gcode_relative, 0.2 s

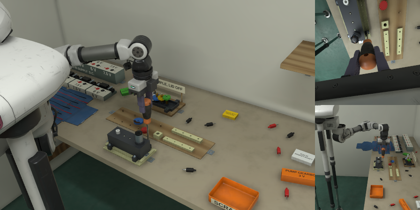R 652 -92 200, -1 -1 -100, 99 -11 -1, 31. Camera -229 -677 892, 72 44 -55, 49 -87 -6

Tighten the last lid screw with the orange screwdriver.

G91 G1 X-2.2 Y1.2 Z-1.0 A0.2 B-0.4 C-25.6 S22.4
